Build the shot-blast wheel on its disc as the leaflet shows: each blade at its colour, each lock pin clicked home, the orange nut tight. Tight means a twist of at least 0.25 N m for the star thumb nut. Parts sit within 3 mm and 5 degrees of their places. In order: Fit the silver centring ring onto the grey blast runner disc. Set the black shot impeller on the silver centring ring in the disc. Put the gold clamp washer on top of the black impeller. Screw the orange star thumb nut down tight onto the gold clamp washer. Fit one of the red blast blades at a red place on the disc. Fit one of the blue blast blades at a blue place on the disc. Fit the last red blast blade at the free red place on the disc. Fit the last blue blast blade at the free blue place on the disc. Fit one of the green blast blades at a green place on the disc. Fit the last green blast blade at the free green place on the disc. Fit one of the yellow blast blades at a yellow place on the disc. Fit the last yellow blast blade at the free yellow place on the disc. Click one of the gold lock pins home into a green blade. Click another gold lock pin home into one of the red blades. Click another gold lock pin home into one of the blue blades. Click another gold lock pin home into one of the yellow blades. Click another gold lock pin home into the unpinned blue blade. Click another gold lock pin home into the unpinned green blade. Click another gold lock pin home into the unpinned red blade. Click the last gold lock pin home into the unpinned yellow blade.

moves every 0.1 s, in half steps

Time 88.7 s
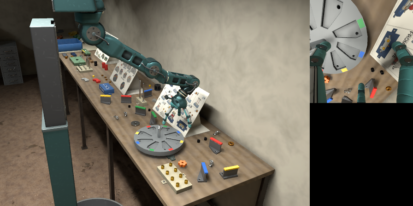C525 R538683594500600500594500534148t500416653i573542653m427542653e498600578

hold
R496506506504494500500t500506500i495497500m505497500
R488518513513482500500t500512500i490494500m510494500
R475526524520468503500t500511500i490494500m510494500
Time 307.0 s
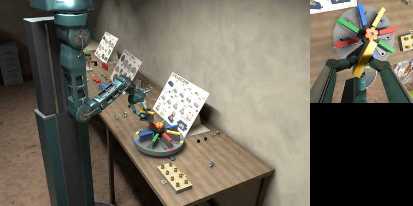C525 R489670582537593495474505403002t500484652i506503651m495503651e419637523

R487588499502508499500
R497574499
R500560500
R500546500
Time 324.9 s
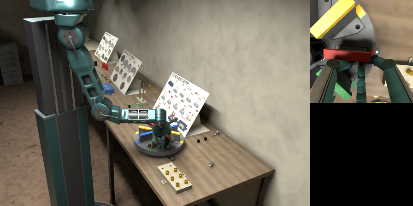C525 R519697550519598509508508401015t500485652i514508652m486508651e444633525

R495456498501498502500t500497500i502501500m498501500
R495438498
R499424498t500498500i502501500m498501500
R503406497500504500500t500498500i502501500
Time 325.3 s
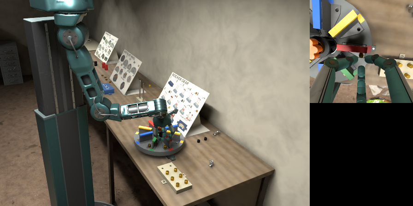C525 R518685550519598510508509401019t500482652i516509652m485509651e443634525

R507398491500512500500m498501501
R515428465499530503500
R520468439498550505500t500499501
R524504427500562504500
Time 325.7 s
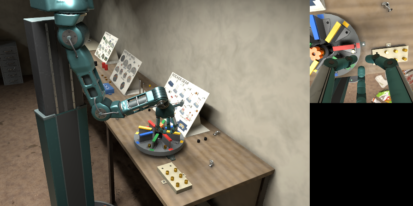C525 R522669541519598504480508402023t500480652i517510652m483510652e445633524

R524528423500564504500
R524544421499564503500
R523550419498564501500
R521558419500562500500
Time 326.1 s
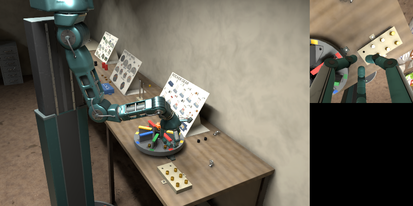C525 R528678523516599496436507423023t500480653i517510652m483510652e443634521

R519566425500558500500
R513576444499542498500
R508578469497524499500
R501570487497510499500
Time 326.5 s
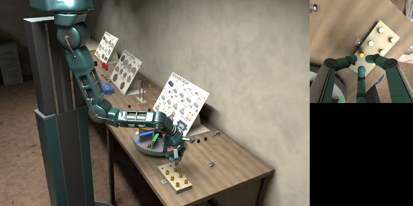C525 R530694512514599492418506443023t500480653i517510652m483510652e443634520

R500556496
R501544497
R504534499
R504520499
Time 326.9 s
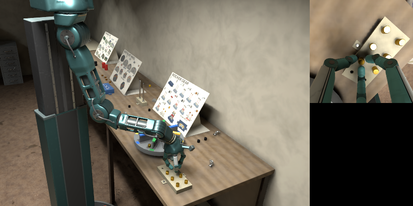C525 R531703512514599491418507443023t500480653i517510652m483510652e445633519

hold
hold
hold
Rt500506500i496498500m504498500
hold
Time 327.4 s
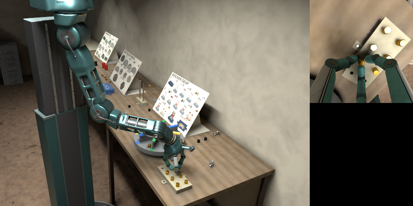C525 R531704512514599491418507443019t500483653i516509652m485509653e445633519

Rt500506500i496498500m504498500
Rt500506500i496498500m504497500
Rt500501499i496498500m501500500
Rt500504498i496498498m505497498
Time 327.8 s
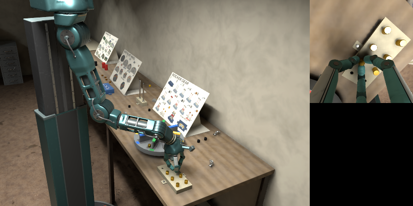C525 R531703512515599491418507443013t500486653i513508653m486508653e445633519

Rt500509495i490494494m511494494
Rt500510495i489494493m512493493
R500494500
R500484500
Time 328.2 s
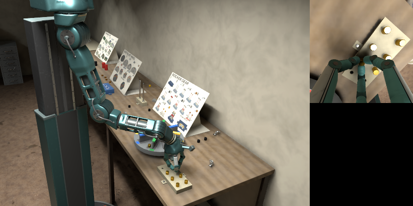C525 R531703512514599491418507443011t500487652i512507652m488507652e445633519

R500474500
R500466500
R497454503496494500500
R494436507491484499500
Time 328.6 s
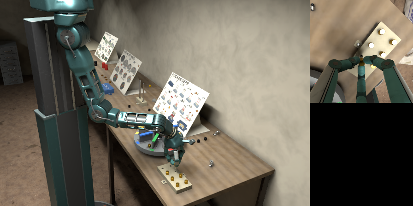C525 R531695512515598490419507442011t500487652i512507652m488507652e443633520

R492434512483470500500t500509495i489494493m512493493
R490446519474454499500t500511495i487493493m514492492
R486464525470444499500t500512494i486492492m515491491
R484474525470440499500i485491491m516491490
